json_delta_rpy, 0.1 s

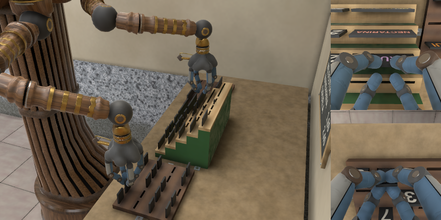R 573 -551 63, 0 0 -100, 77 64 0, 6, tips 0 -13 177, 12 -2 176, -2 13 176, -14 2 176. L 735 14 176, 4 -1 -100, -64 76 -4, 27, tips 0 24 178, 23 0 179, 0 -23 179, -23 0 178. Base. Camera 972 -1360 880, -25 82 -51, 96 29 -1

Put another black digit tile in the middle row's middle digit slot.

{"right": {"position": {"x": 0.5, "y": 1.6, "z": 11.7}, "grip": 0.00, "middle": {"middle_x": 1.0, "middle_y": -0.3, "middle_z": -0.1}}, "left": {"position": {"x": 1.6, "y": 18.3, "z": 2.5}}}
